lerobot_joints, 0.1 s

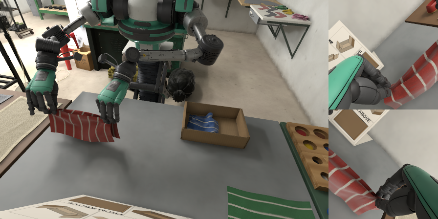R joints 60 43 -47 96 43 -62 26, 642 -183 924, 19 3 -98, 95 24 20, 0, tips 15 37 125, 21 52 126, 4 52 126, -12 47 121, -28 90 109. L joints 81 28 -76 89 38 -61 53, 642 20 926, 20 -6 -98, -95 23 -21, 0, tips 15 -39 126, 21 -52 126, 4 -52 126, -12 -47 122, -27 -49 110. Torso joints 229. Base. Camera 1057 269 1357, -76 -10 -65, -18 98 5
{"right_j1.pos": 59.6, "right_j2.pos": 43.4, "right_j3.pos": -46.8, "right_j4.pos": 95.9, "right_j5.pos": 42.6, "right_j6.pos": -61.6, "right_j7.pos": 26.2, "right_grip.pos": 0, "right_thumb_x.pos": 14.8, "right_thumb_y.pos": 37.2, "right_thumb_z.pos": 125.1, "right_index_x.pos": 20.7, "right_index_y.pos": 51.7, "right_index_z.pos": 126.0, "right_middle_x.pos": 4.3, "right_middle_y.pos": 51.6, "right_middle_z.pos": 125.9, "right_ring_x.pos": -12.3, "right_ring_y.pos": 47.0, "right_ring_z.pos": 121.1, "right_little_x.pos": -28.2, "right_little_y.pos": 90.3, "right_little_z.pos": 108.9, "left_j1.pos": 80.9, "left_j2.pos": 28.3, "left_j3.pos": -75.8, "left_j4.pos": 89.3, "left_j5.pos": 38.1, "left_j6.pos": -61.4, "left_j7.pos": 52.5, "left_grip.pos": 0, "left_thumb_x.pos": 14.7, "left_thumb_y.pos": -38.6, "left_thumb_z.pos": 125.6, "left_index_x.pos": 20.9, "left_index_y.pos": -51.7, "left_index_z.pos": 126.0, "left_middle_x.pos": 3.8, "left_middle_y.pos": -51.9, "left_middle_z.pos": 126.2, "left_ring_x.pos": -12.2, "left_ring_y.pos": -47.3, "left_ring_z.pos": 121.7, "left_little_x.pos": -27.2, "left_little_y.pos": -49.0, "left_little_z.pos": 109.5, "t1.pos": 228.7, "forward.pos": 0.0, "left.pos": 0.0, "turn_left.pos": 0.0}

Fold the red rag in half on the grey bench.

{"right_j1.pos": 56.2, "right_j2.pos": 45.9, "right_j3.pos": -46.3, "right_j4.pos": 99.9, "right_j5.pos": 40.1, "right_j6.pos": -59.0, "right_j7.pos": 28.8, "right_grip.pos": 0, "right_thumb_x.pos": 16.2, "right_thumb_y.pos": 54.5, "right_thumb_z.pos": 119.1, "right_index_x.pos": 19.8, "right_index_y.pos": 41.2, "right_index_z.pos": 121.9, "right_middle_x.pos": 4.6, "right_middle_y.pos": 46.5, "right_middle_z.pos": 123.5, "right_ring_x.pos": -12.4, "right_ring_y.pos": 47.4, "right_ring_z.pos": 121.1, "right_little_x.pos": -27.9, "right_little_y.pos": 90.5, "right_little_z.pos": 109.0, "left_j1.pos": 79.7, "left_j2.pos": 30.3, "left_j3.pos": -77.3, "left_j4.pos": 93.5, "left_j5.pos": 33.8, "left_j6.pos": -60.9, "left_j7.pos": 56.4, "left_grip.pos": 0, "left_thumb_x.pos": 17.0, "left_thumb_y.pos": -58.3, "left_thumb_z.pos": 118.5, "left_index_x.pos": 19.8, "left_index_y.pos": -40.4, "left_index_z.pos": 122.0, "left_middle_x.pos": 4.3, "left_middle_y.pos": -46.7, "left_middle_z.pos": 123.8, "left_ring_x.pos": -12.2, "left_ring_y.pos": -48.0, "left_ring_z.pos": 121.7, "left_little_x.pos": -27.6, "left_little_y.pos": -49.5, "left_little_z.pos": 109.5, "t1.pos": 227.8, "forward.pos": 0.0, "left.pos": -0.1, "turn_left.pos": 0.0}
